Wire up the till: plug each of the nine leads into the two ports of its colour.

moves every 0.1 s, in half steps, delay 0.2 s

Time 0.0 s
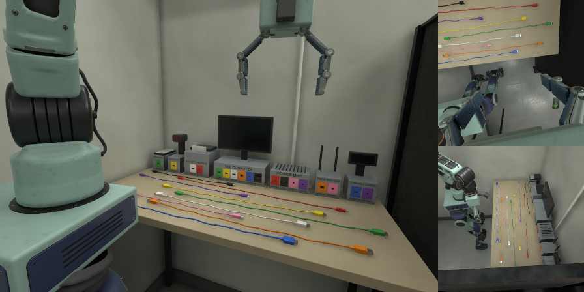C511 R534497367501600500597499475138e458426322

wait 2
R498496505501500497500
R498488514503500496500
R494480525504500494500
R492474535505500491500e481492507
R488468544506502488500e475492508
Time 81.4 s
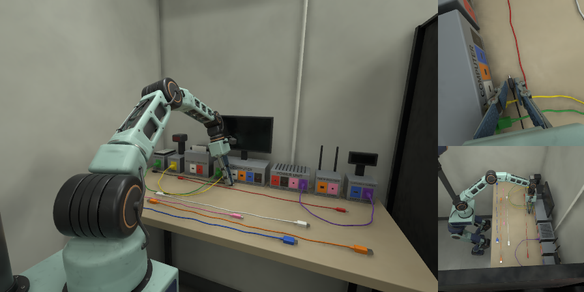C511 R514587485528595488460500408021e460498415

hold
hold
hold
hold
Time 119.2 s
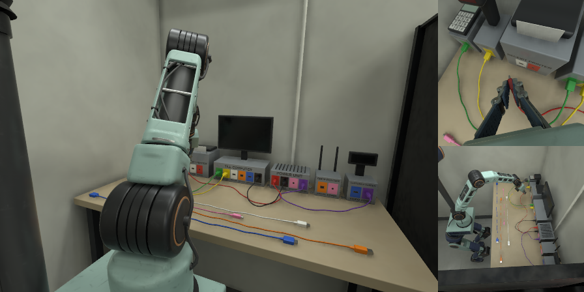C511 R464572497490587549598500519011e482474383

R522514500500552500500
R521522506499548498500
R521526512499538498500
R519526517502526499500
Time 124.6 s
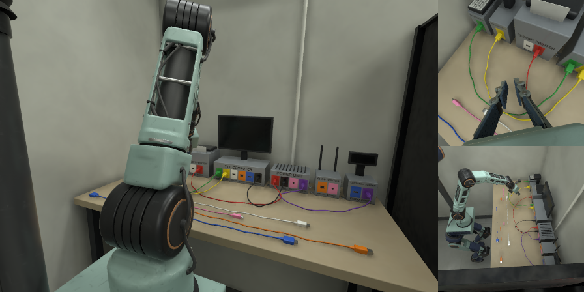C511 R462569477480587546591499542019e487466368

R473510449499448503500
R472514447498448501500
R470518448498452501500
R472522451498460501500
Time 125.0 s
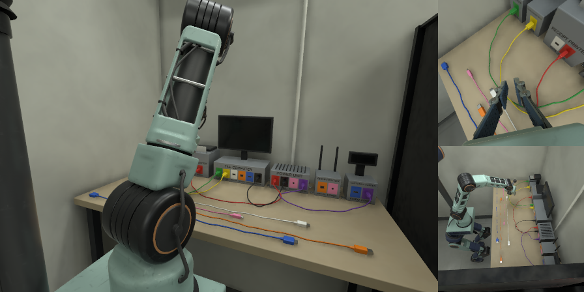C511 R456570466464586535569500573019e496467366

R476522456500468500500
R483516468500478500500
R489512481498488501500
R496506491
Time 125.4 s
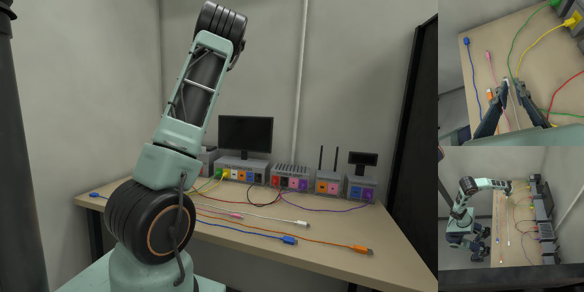C511 R450574455455587522544499590019e502469367

R498502496500498500500
hold
hold
R496510502497500495508
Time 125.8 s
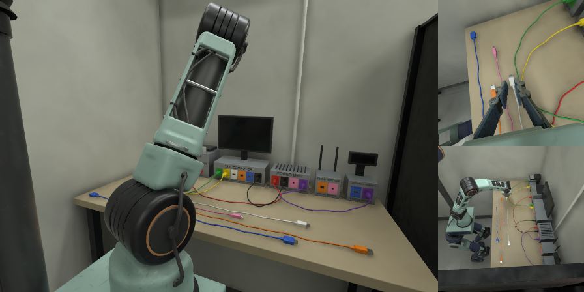C511 R448576453454586519538500592019e503469368

R493518503494500487500
R487526506491500482500
R488532508491502478500
R489534505495502485500
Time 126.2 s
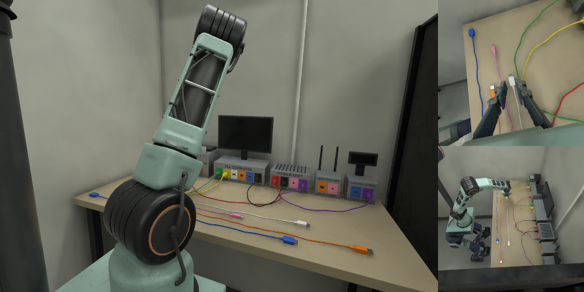C511 R448578453457589517538500593027e501469370

R493528503499500494500
R498520501
R498512501
hold
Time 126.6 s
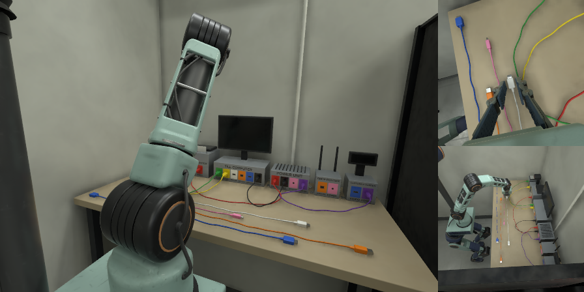C511 R445585454467593514538500592027e495471376

hold
hold
R499500498500500500473
hold
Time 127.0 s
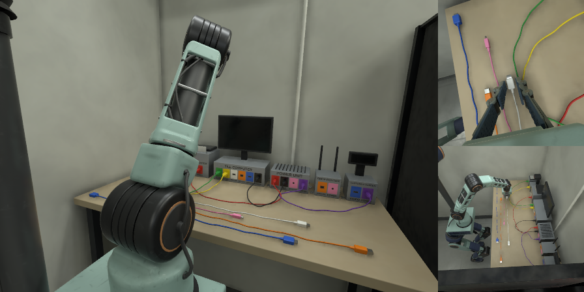C511 R445586454467593514538500592027e495472377

hold
hold
hold
R500486500
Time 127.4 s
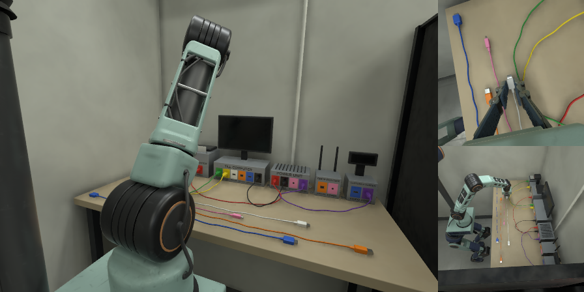C511 R445586454467593514538500592017e495472376

R500470500500502500500
R503452507500512500500
R509440518500526500500
R516448537500538500500
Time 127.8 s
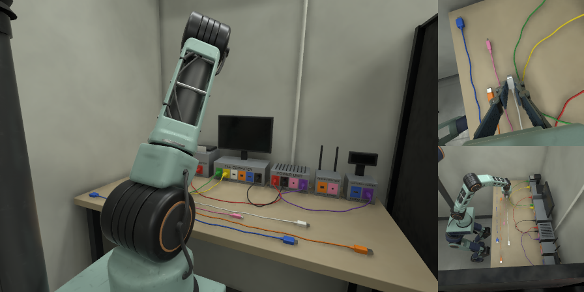C511 R445582454467593514540500592017e494470375

R520462550500548500500
R522480554500550500500
R522486554500552500500
R521492552502554499500
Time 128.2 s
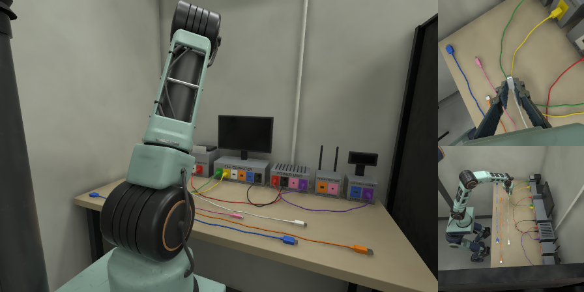C511 R449572463473593523565500576017e489467370

R521494552502554499500
R520494550502554499500
R519496549502554499500
R518498551502554499500
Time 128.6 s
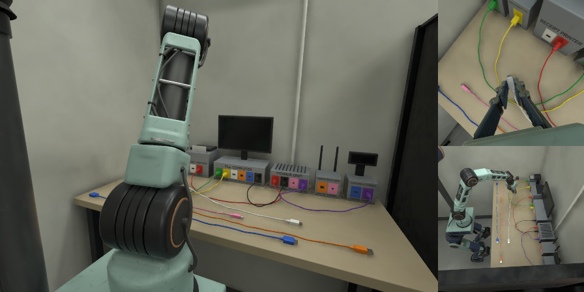C511 R453570474484593532590500544017e484468373

R519498553502554499500
R521500552500552500500
R523504556500554500500
R522514558502552499500
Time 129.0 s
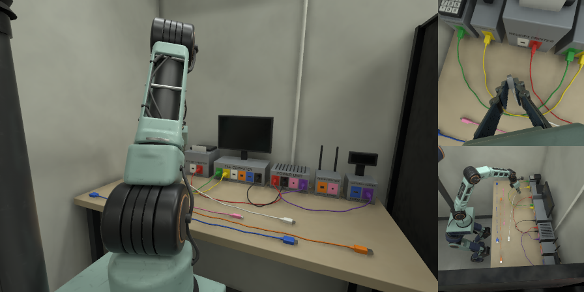C511 R458570485498594535600500506017e476471379

R520526559502548499500
R519534553502536499500
R518536547502526499500
R515524535
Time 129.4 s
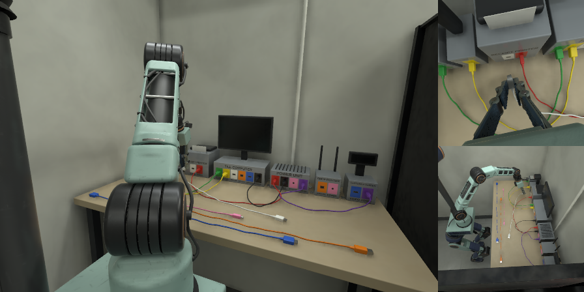C511 R462574497511594533595500470017e469479390

R510510526
R506502513
R502500504
hold
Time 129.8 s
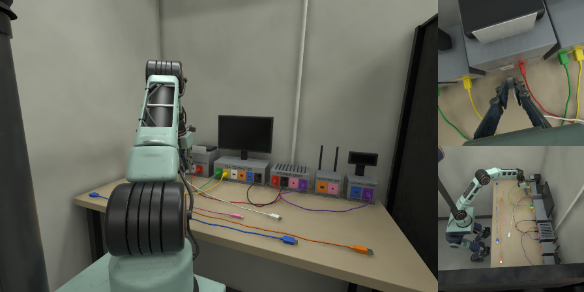C511 R465578505514593533593500462017e467488398

R500500500500502500500
hold
hold
hold
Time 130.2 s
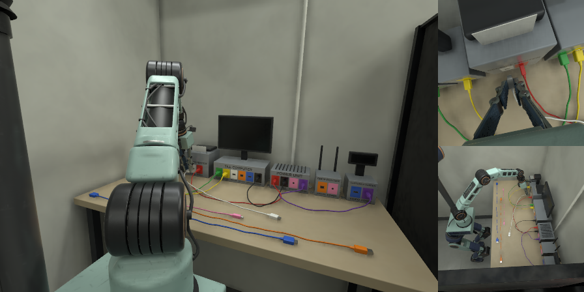C511 R465578505514593533592500461017e467488398

hold
R503500505
R505498511
R507498519
R509500522
R509500522
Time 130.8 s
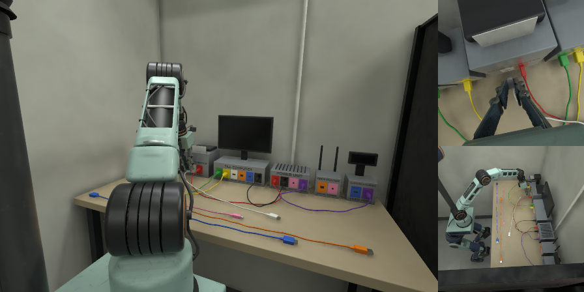C511 R466578506514593533592500461017e467489399

R509500518
R508498516504498498500
R510498522
R514496524506500499500
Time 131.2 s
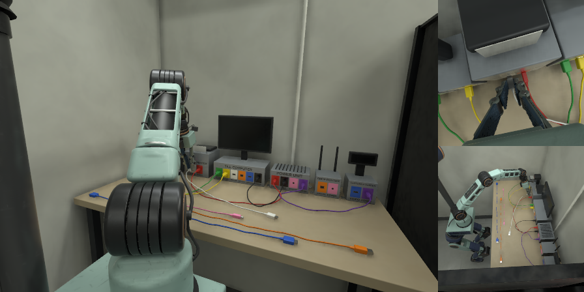C511 R467578509514594532592500461017e468493402

R515496526508500498500
hold
R513496523
hold
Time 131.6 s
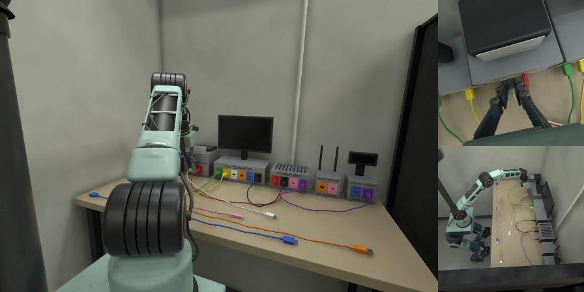C511 R468578511513594532592500462017e469494403

hold
R509496514505500497500
R504498505
R501498502504500498500
R499498498
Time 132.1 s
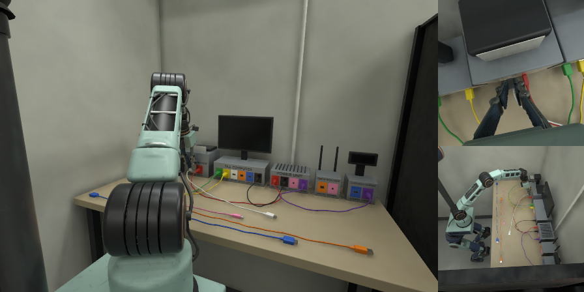C511 R468578511514594532592500462017e468494403

R499498498500500500500
hold
hold
R499498498500500500510
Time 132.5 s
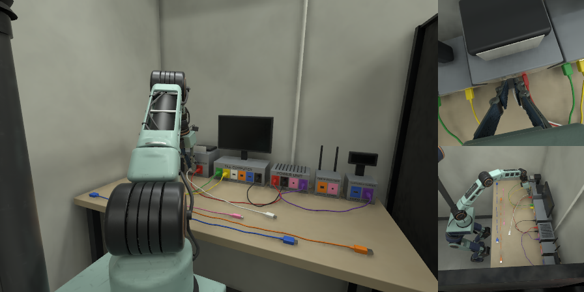C511 R468578511514593533592500462017e468493402

R499498498500500500508
hold
hold
hold
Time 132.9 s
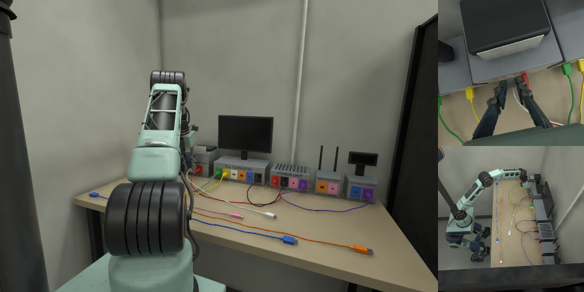C511 R468578510514593533592500462025e468493402

hold
R498488496
R499474489
R506458471500506500500
R519450453502514499500
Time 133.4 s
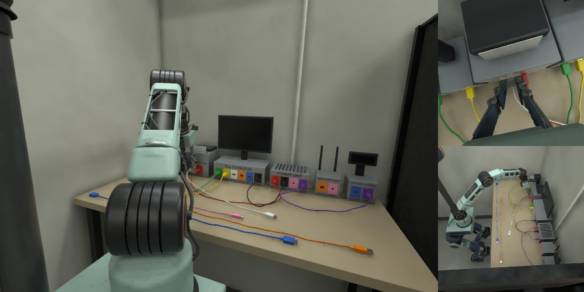C511 R467576510514593533592500462025e468493402

R544462434502524499500
R565486424502532499500
R573502425502536499500
R569502427502540499500
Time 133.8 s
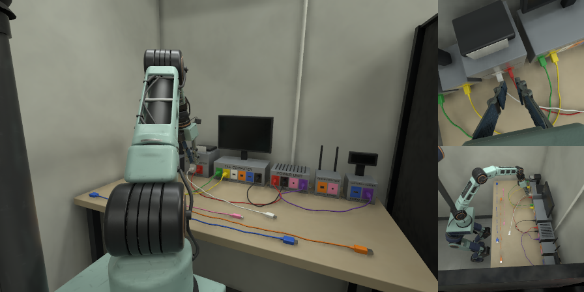C511 R474568498519593532587500450025e468482393

R565502428501544497500
R562502430500544496500
R560502431500546496500
R557500430502546495500
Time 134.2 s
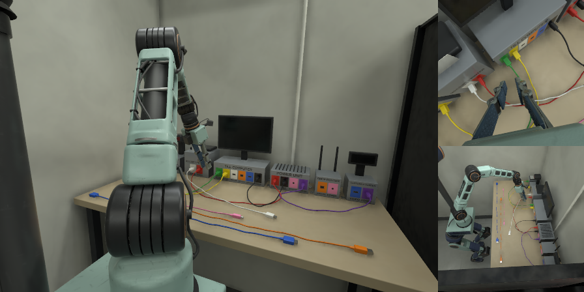C511 R489569483529592527568501426025e468473382

R555500431502546495500
R554500432500546496500
R555502434498548496500
R555502434500548496500
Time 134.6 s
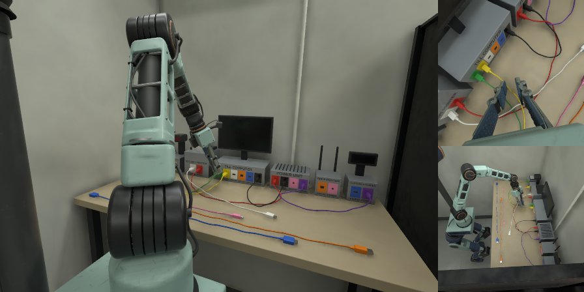C511 R501569467539590517539501408025e467470376

R555500434500546496500
R555500431500546496500
R557502430498546496500
R559502429498546496500
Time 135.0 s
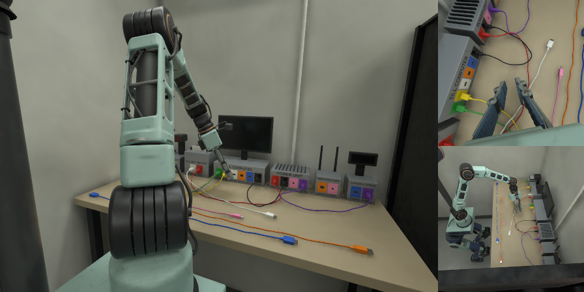C511 R513569453545589503505501400025e467468374

R561502428498544496500
R564506425498542496500e520498499
R564514425497540495500e521500503
R560520427498536496500e517502507
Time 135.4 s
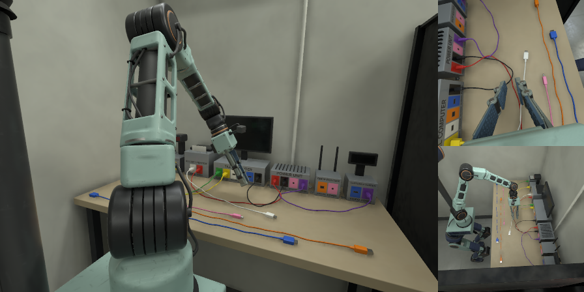C511 R526570437545588486471500404025e469467373

R552524437498528496500e513504509
R542526449499520498500
R528522466497514499500
R518514478
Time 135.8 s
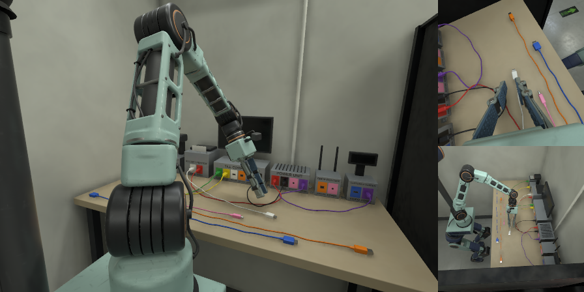C511 R539574422543587475449500414025e473467373

R507506492500502500500
hold
hold
R500508500499500498503
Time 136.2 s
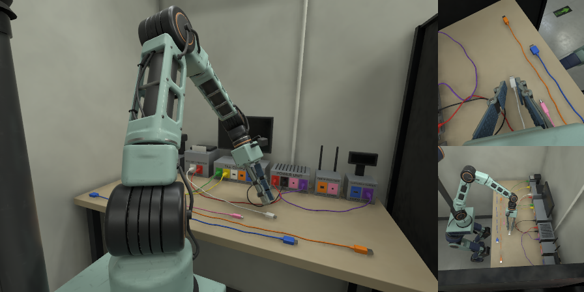C511 R542577418541587472444500417025e474468375

R501520497
R503534496
R504540494
R505536496
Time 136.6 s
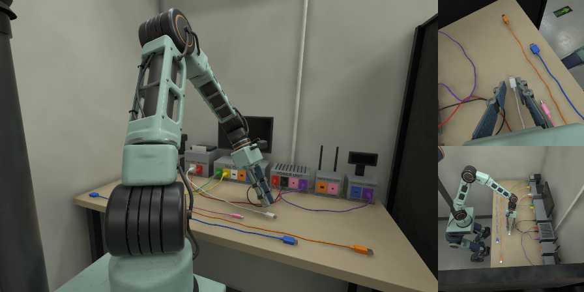C511 R542580418542586472444500417028e474469376

R505528496
R503520496
R502512499
R500506500
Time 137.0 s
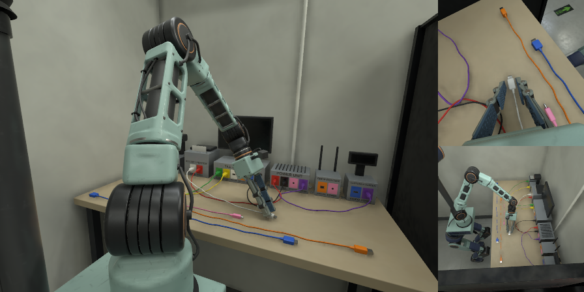C511 R543587417542586472444500417028e474471380

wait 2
R499500503500500500490
R499498503500500500490
R498498501500500500472
hold
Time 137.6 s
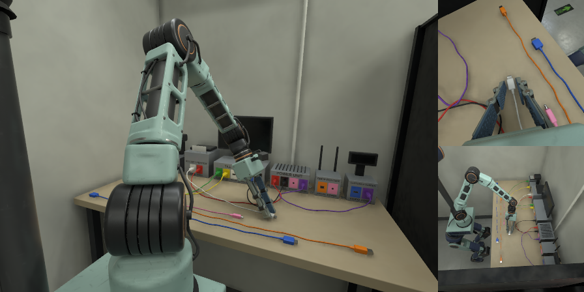C511 R543588417542586472444500417028e474472381

R500500500
hold
hold
hold
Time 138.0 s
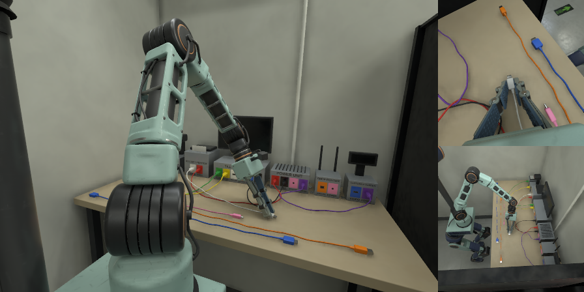C511 R543588417542586472444500417017e474472381

R500486500
R498470501500498500500
R495446509501490502500
R490434520500478500500
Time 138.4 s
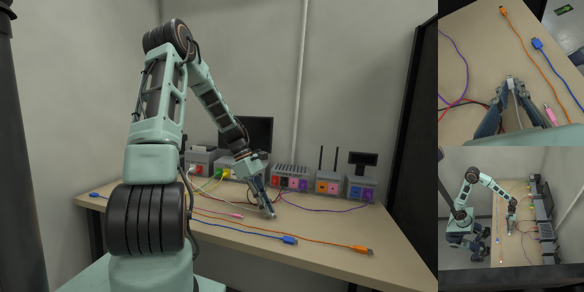C511 R543587417542586472444500417017e474472380

R479444544500464500500
R471464565500452500500
R470480570499448498500
R470488566500448500500
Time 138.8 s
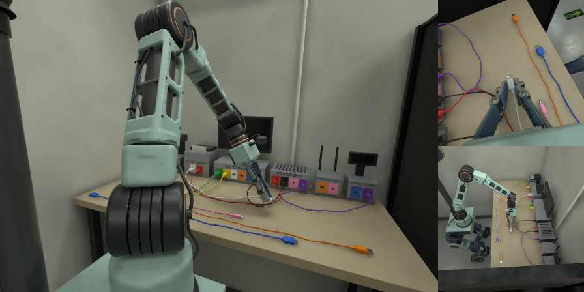C511 R540575422545587479458500409017e473466371

R471492563500446500500
R472494560500446500500
R470498557501446502500
R471498554501446502500
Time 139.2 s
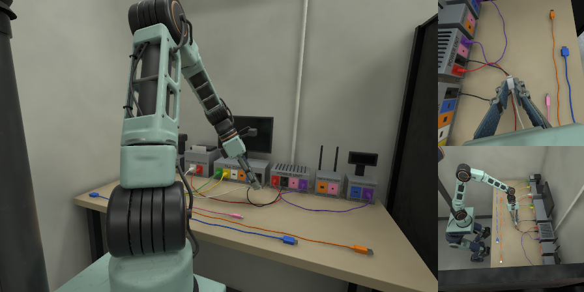C511 R534571437550586498497499400017e472465368

R471498554501446502500
R470498557500446500500
R470500557500446500500
R469500560501446502500
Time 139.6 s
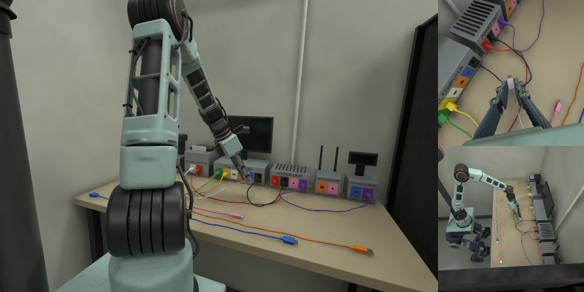C511 R527571449547587518537499407017e473463365

R468500562501446502500
R467502565500446500500
R469512568500448500500
R474524570501454502500
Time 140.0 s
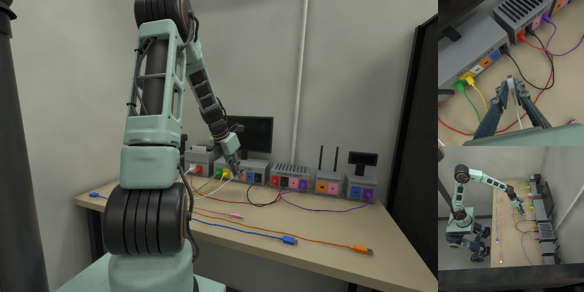C511 R521570462535587535571499429017e477463365

R485536565501464502500
R498540555502476499500
R504530540502486499500
R506514526
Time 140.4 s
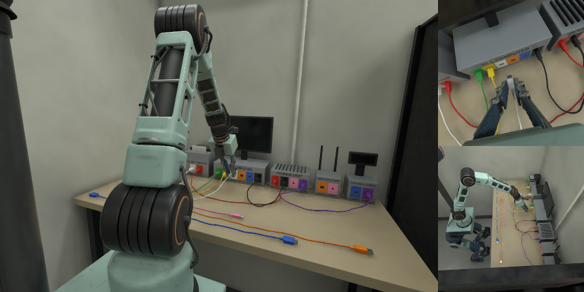C511 R515575477522587544590500456017e484468373

R504504513
hold
hold
hold
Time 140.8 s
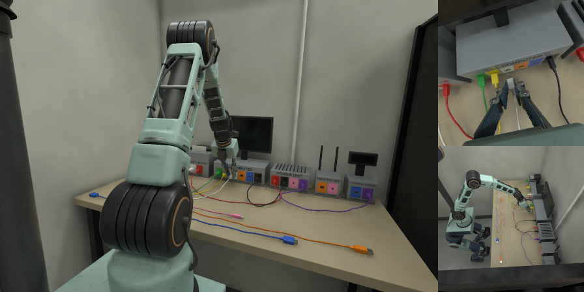C511 R516579483519587546592500462017e487471378

R503498505
R505498511
R506500517
R508500521
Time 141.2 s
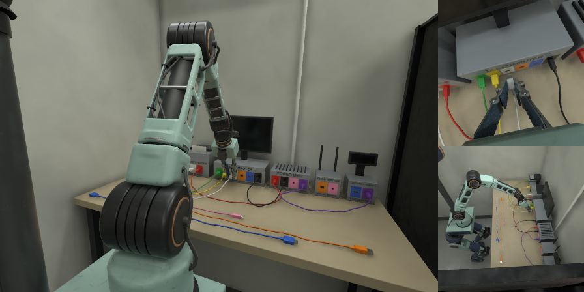C511 R516579484519586546592500462017e487471379

R509500522
R508500516
R509500518
R510500522504500500500
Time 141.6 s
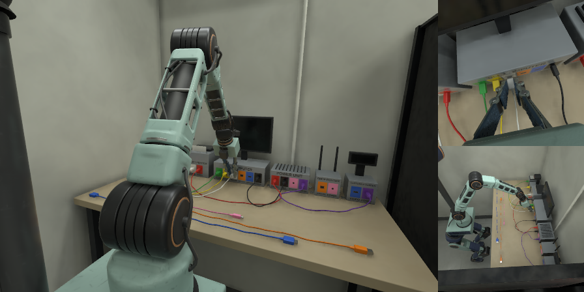C511 R518579488519587546592500462017e488473381

R512500525506500499500
R511498523507500497500
R512498525
hold
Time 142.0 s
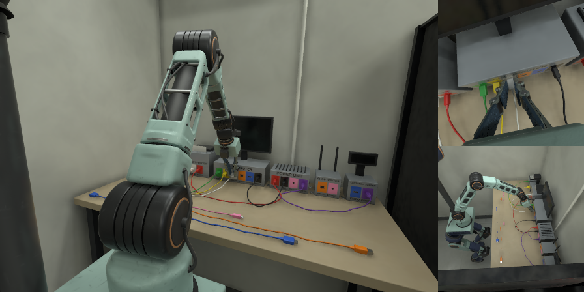C511 R518579489519587546592500462017e489475383

hold
R507498514504502498500
R503500505
R500500500503500501500
R498502496
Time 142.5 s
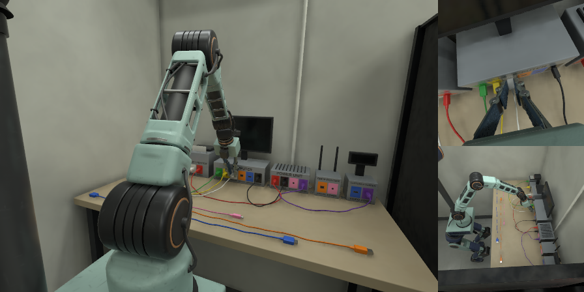C511 R518579489519587545592500462017e489475383

R498502496500500500500
hold
hold
R499500498498500501510
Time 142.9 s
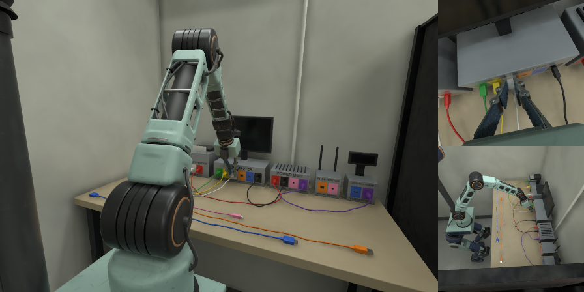C511 R518579489519586547592500462017e489474382

R499500498498500501508
hold
hold
hold
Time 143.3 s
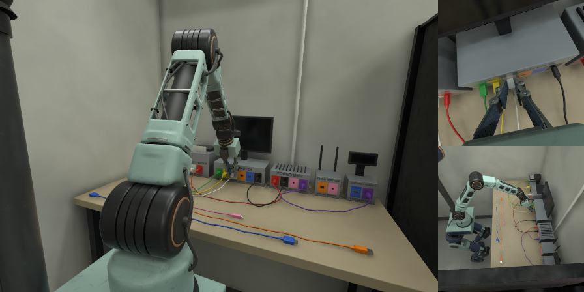C511 R518579489519587546592500461024e489474382

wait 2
R498488496
R497474488500502500500
R493458468500510500500
R493450448500520500500
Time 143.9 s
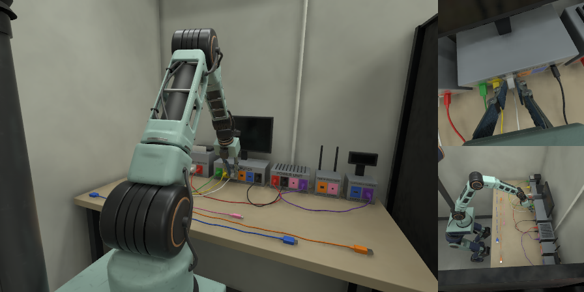C511 R518578488519587546592500461025e488474381

R494464427500532500500
R497484415500544500500
R497496415499550498500
R497500421497552499500
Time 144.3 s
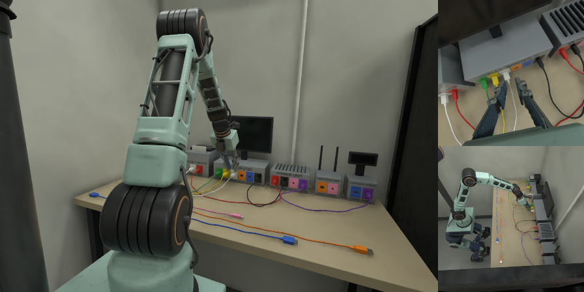C511 R517569478525586543586501449025e482467372

R497502426498554501500
R498502428500554500500
R497500430499554498500
R496502431497554499500
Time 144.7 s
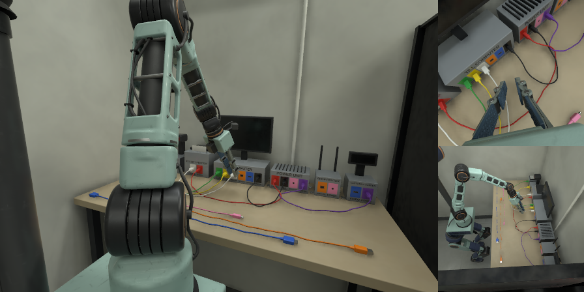C511 R516569460539587531561501421025e473463365

R495502434497552499500
R496502431498552501500
R496504428498552501500
R498508428500552500500
